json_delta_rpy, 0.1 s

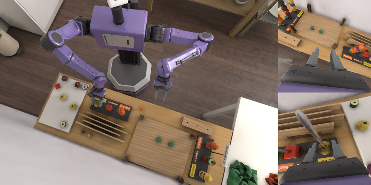R 532 -116 69, 66 -14 -74, -21 -98 0, 46. L 473 301 249, 67 0 -74, 0 -100 0, 39. Base. Camera 701 207 1303, -23 -3 -97, -12 99 0

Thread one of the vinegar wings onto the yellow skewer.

{"right": {"grip": 0.54}}
